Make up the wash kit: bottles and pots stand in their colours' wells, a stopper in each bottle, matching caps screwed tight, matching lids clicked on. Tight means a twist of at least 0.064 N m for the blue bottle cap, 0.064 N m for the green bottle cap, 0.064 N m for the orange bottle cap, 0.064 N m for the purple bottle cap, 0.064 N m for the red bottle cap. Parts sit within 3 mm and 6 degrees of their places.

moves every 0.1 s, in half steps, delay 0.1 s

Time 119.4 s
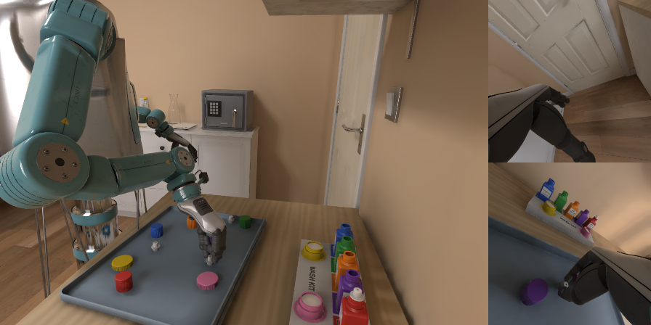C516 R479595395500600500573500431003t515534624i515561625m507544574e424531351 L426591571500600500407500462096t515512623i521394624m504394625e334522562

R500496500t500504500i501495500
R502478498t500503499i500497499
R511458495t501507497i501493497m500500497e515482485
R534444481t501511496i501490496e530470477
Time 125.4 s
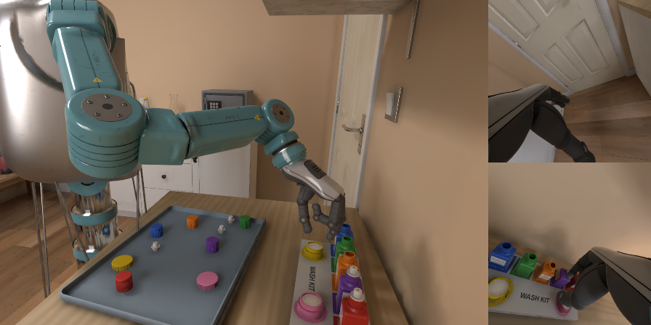C516 R528566378503600499581497442015t514525624i515569625m506542571e449517347 L426591571500600500407500462096t515512623i521394624m504394625e334522562

R423520593502480502500t501500500m500500502e481522508
R423522593500480502500m500501502e483530514
R421522593500480502500e486536521
R423522593500480500500e485540527
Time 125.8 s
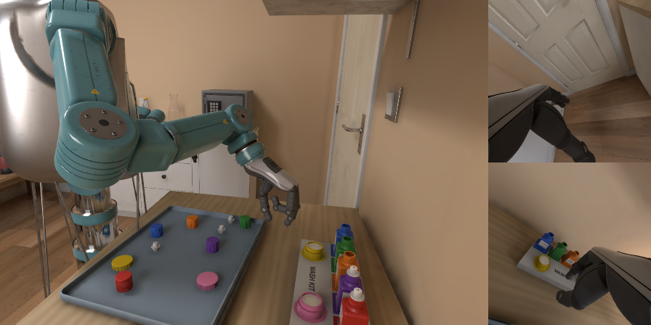C516 R511571398502600499589498454016t515525624i515569625m506543573e445523350 L426591571500600500407500462096t515512623i521394624m504394625e334522562

R423522593500480500500m500501501e485542535
R423522593500482502500e486546541
R423524591500482502500e485548547
R427530587500482500500e481548548
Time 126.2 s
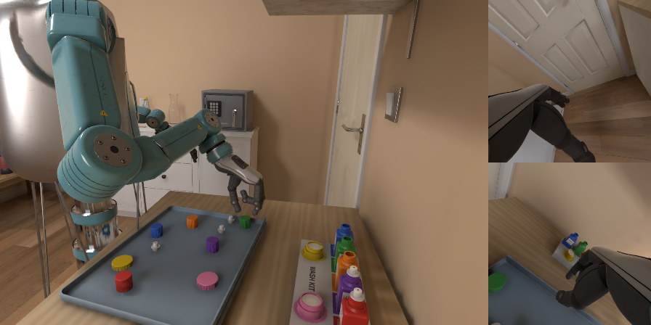C516 R495575417502600499594498467016t515525624i515569625m506543574e442533358 L426591571500600500407500462096t515512623i521394624m504394625e334522562

R439538574502484500500e480540544
R452548558502488502500e479530534
R473550534500492502500e484518521
R489544513500496500500
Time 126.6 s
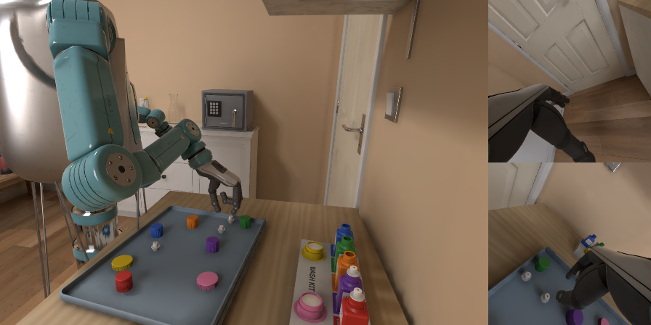C516 R484585430502600499597498476016t515525624i515569625m506544574e438539366 L426591571500600500407500462096t515512623i521394624m504394625e334522562

R498530504
R500516500
hold
hold
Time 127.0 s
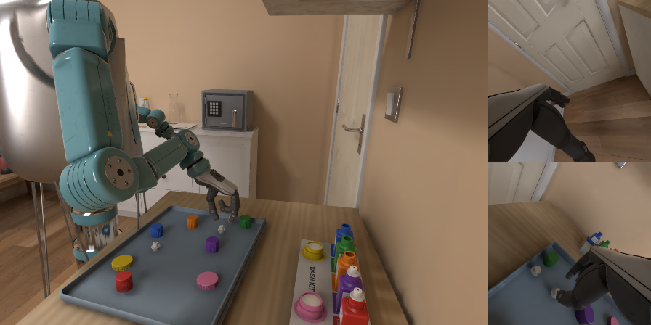C516 R484589430502600500597498476016t515525624i515569625m506544574e437540366 L426591571500600500407500462096t515512623i521394624m504394625e334522562

hold
R496516500500500502500t500504500i500495500
R492530501
R492530501i500495500
R496522502t500503500i501495500
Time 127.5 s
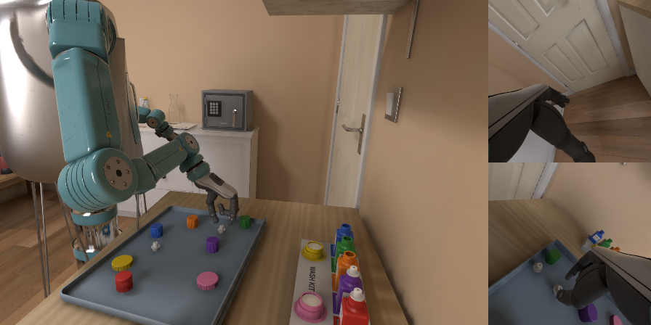C516 R483593430501600499597499476011t515529624i515565625m506544574e435541367 L426591571500600500407500462096t515512623i521394624m504394625e334522562

R498514500t500503500i501495500
R500506500t500503500i501495500
Rt500503500i500495500
Rt500503500i500495500
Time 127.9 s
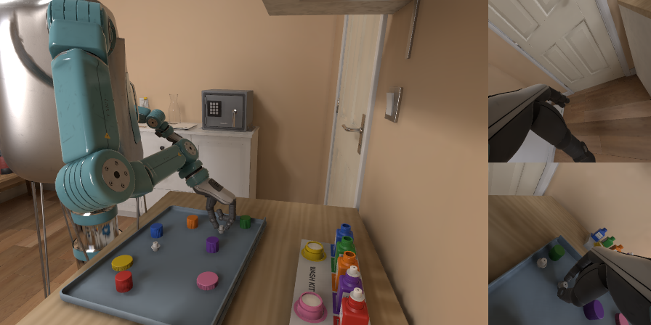C516 R483595430501600499597499476005t516532624i516559625m506544574e435541367 L426591571500600500407500462096t515512623i521394624m504394625e334522562

Rt499503500i500495500
R500496500t499501500i500498499
R502478498t500505499i501495498m500500499
R509458493t501509497i501492496m500500497
